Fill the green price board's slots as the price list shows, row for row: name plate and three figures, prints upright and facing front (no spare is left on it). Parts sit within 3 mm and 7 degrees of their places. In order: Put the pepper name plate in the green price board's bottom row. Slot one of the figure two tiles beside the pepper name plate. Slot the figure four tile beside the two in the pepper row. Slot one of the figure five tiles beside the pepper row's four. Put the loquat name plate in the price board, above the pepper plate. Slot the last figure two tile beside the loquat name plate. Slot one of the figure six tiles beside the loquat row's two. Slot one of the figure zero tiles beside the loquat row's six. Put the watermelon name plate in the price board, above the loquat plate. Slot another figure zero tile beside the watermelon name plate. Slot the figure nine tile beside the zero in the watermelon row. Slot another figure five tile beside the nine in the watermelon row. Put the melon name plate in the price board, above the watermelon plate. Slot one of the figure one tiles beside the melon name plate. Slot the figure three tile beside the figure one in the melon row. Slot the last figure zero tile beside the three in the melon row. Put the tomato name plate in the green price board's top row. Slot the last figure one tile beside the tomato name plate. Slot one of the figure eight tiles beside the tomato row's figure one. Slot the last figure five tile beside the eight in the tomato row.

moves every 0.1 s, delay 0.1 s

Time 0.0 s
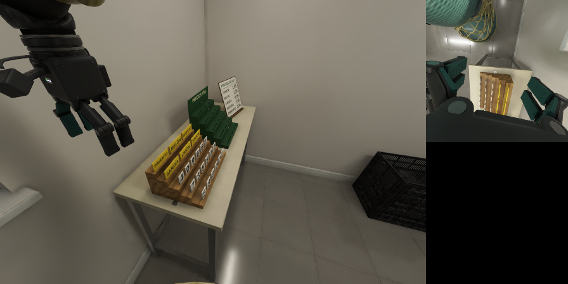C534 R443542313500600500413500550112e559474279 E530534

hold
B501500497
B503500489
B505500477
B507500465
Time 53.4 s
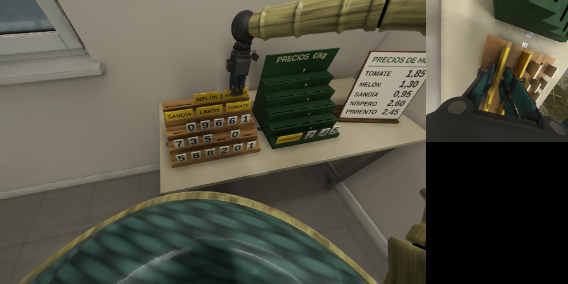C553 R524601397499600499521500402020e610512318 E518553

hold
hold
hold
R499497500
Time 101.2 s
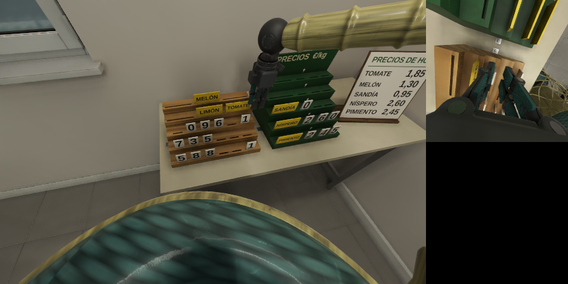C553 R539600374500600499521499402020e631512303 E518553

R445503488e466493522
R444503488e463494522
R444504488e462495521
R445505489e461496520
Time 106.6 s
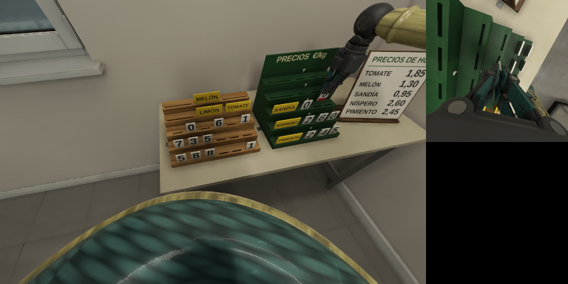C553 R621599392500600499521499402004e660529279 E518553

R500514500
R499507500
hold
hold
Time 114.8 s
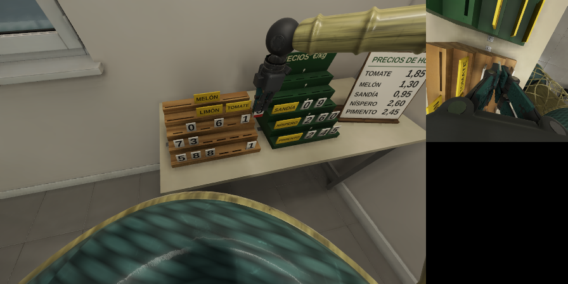C553 R548597368499600499521500402004e641514294 E518553

R552490517e520507480
R552490517e518507482
R553490517e516507483
R552490516e514507485
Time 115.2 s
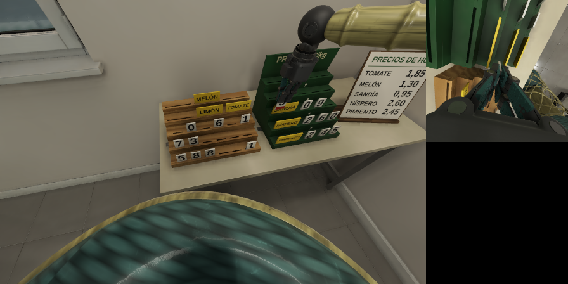C553 R574593376499600499521499402004e652518283 E518553

R552491516e513507486
R553491517e511506488
R553492517e509507491
R552493517e507507493
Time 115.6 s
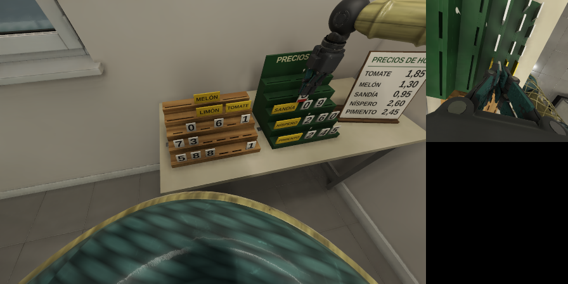C553 R594589382499600499521499402004e656521279 E518553

R552495517e506507495
R552497517e505507497
R552503516e505509499
R549511515e504512502
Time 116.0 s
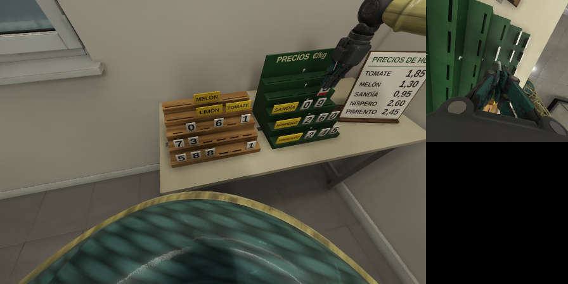C553 R617587389498600499521499402004e659524276 E518553

R538522513e504514504
R524531509e504516505
R512531505e503513504
R504527502e502510503
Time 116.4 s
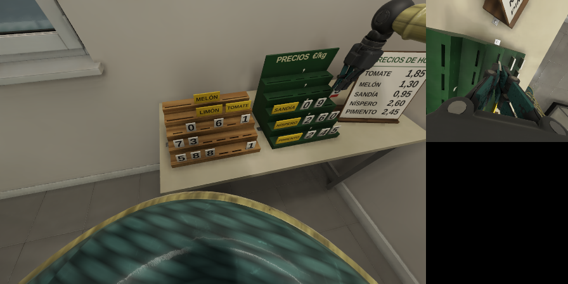C553 R634595394499600499521499402004e661530277 E518553

R500518500e502507502
R499511500500500499500e501505501
R499505500
hold
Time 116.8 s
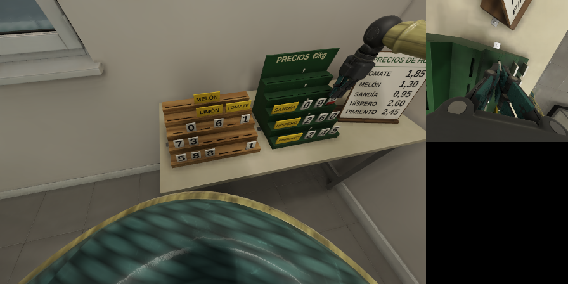C553 R635604395500600499521499402004e662534278 E518553

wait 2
R499499500
hold
R499498500
hold
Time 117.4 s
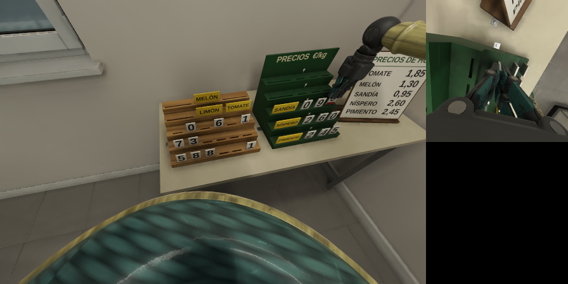C553 R635605395500600499521499402004e662533278 E518553

R499499500
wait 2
R499500500
R499501500
R500505500
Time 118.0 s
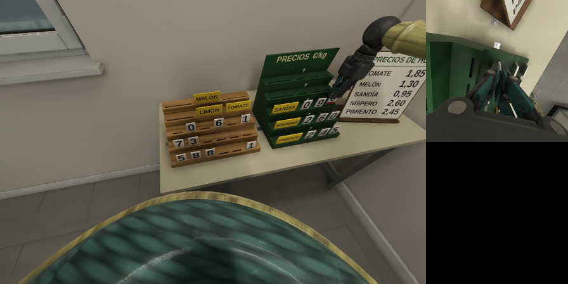C553 R635604395500600499521499402004e662533278 E518553

R500508500
R499510500
R499511499
R499507499
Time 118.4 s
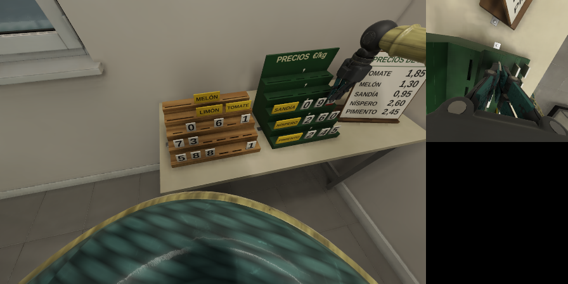C553 R635608395500600499521499402004e662534278 E518553

hold
hold
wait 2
R499500500500500500514
hold
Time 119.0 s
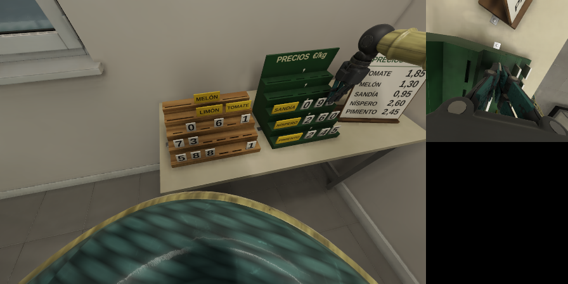C553 R635609395500600499521499402004e662535278 E518553

hold
hold
R500497500
R500493500
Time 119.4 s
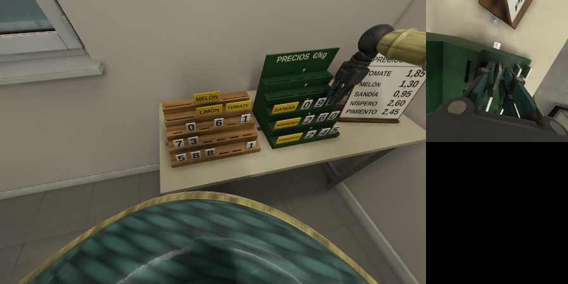C553 R635609395500600499521499402020e662535278 E518553

R499484500
R498474500e499493498
R490469500
R478471500
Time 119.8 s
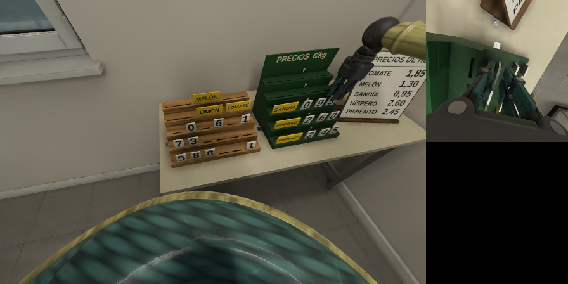C553 R635603395500600499521499402020e662533278 E518553

R464477499500500500500
R452484499e490488508
R447491498e489491512
R446496499e487491514
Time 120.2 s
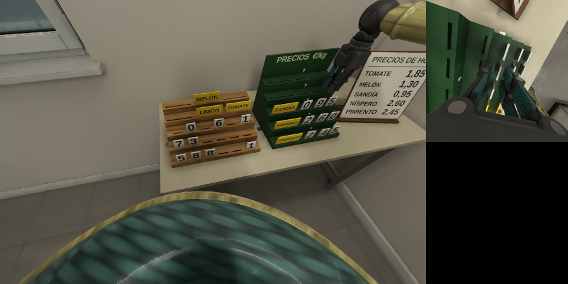C553 R621593394500600500521500402020e658527280 E518553

R445497499e485491516
R445497498e484491517
R445497498e483491517
R445498498e482491518
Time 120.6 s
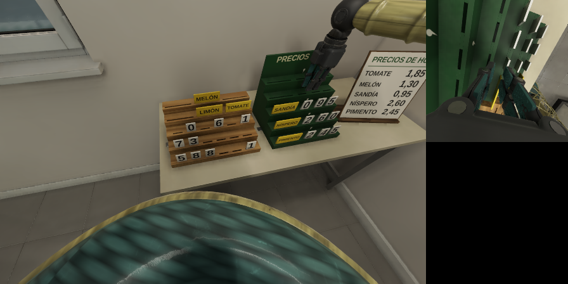C553 R598592394500600500520499402020e652523287 E518553

R446498499e480492519
R446498499e479491519
R446499498e477492520
R446498498e476492521
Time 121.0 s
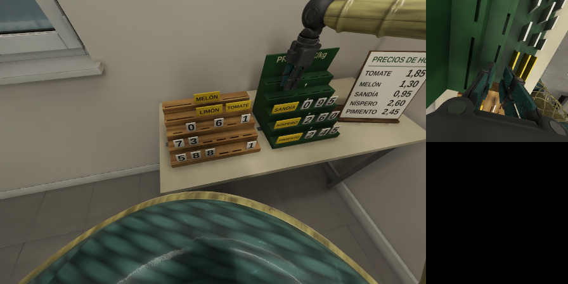C553 R574591393500600500520499402020e643518295 E518553

R445498498e474492521
R445498499e472492521
R446498498e471493521
R446497498e469493521
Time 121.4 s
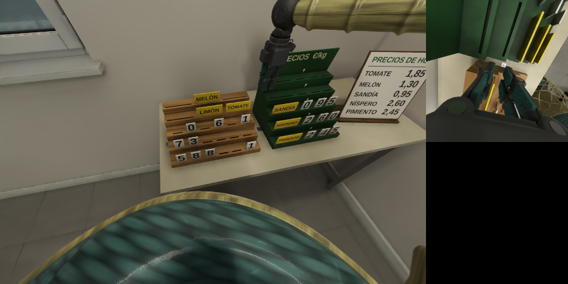C553 R548590392500600499520499402020e628514307 E518553

R446498499e468493520
R445498499e466494520
R445498498e465495519
R446498498e464495518
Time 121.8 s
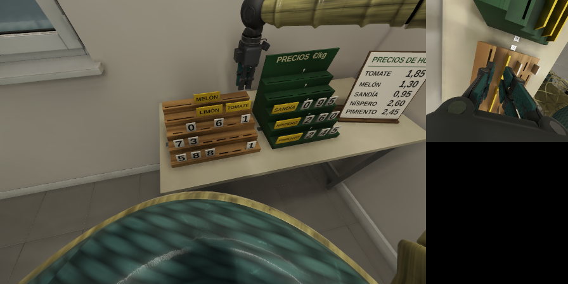C553 R527590392500600499520499402020e617512314 E518553

R446499498e463496518
R447501498e463498517
R452507498e466501515
R461512499e472505514
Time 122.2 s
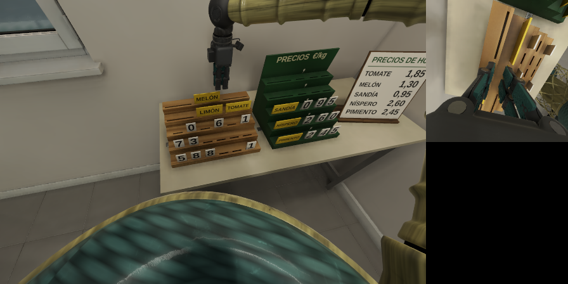C553 R504589391500600499521499402020e600510322 E518553

R475518499
R489524500
R497522500
R500515500
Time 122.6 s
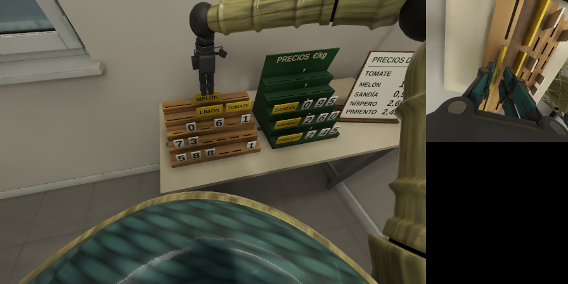C553 R492597390500600499520499402020e591513327 E518553

R501508499
hold
R500501500
hold
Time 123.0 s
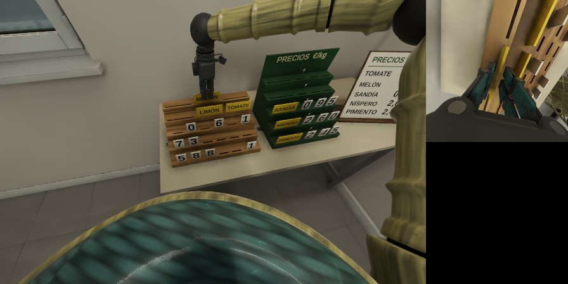C553 R492601390500600499521499402020e591514328 E518553

hold
R500499500
hold
R501499500
hold
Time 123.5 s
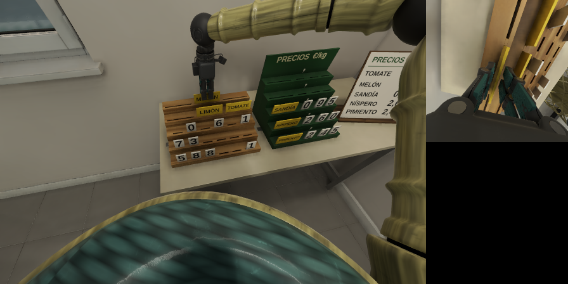C553 R492601390500600499520499402020e591514328 E518553

hold
hold
R500500500500500500480
hold
hold
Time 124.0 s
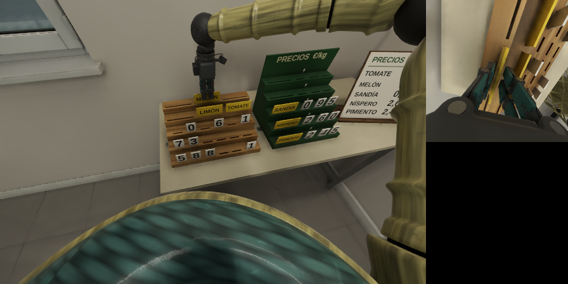C553 R493601390500600499520499402015e591514327 E518553

hold
hold
hold
R500497500
R500493499
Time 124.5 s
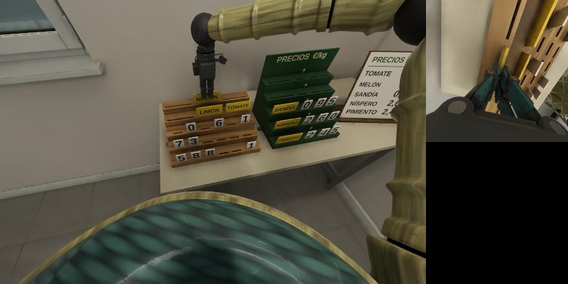C553 R493601390500600499521499402004e591514327 E518553

R502485499e504496497
R505477500e507494494
R516475501e513492490
R532480502500500500500e524493486
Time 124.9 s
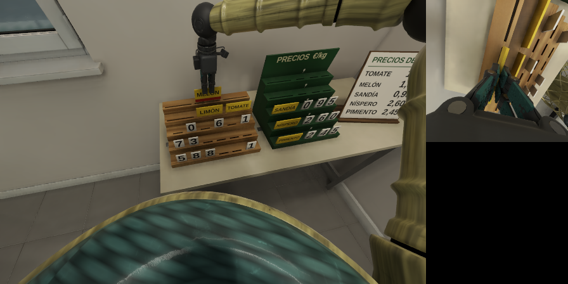C553 R494594391500600500521500402004e593512326 E518553

R545486502e534496484
R553492503e538500483
R555495503e539502481
R554497503e537504481
